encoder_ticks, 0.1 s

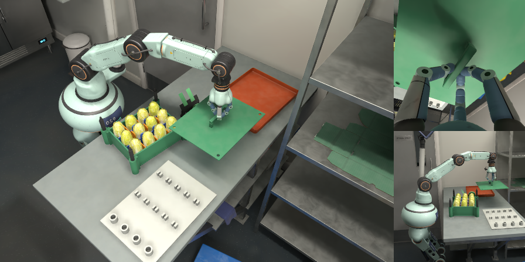R joints -14 46 41 -2 85 15, 630 157 232, 1 0 -100, 100 -1 1, 8, tips 0 -18 145, 5 7 143, -7 7 142. Torso joints 282. Base. Camera 1126 -629 1152, -41 53 -74, 78 62 1
1886,2570,2516,2024,3018,2218,8,0,-18,145,5,7,143,-7,7,142,282,0,0,2048

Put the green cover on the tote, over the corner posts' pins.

1894,2470,2626,2026,3007,2221,13,0,11,127,-8,-15,127,6,-14,127,282,0,0,2048
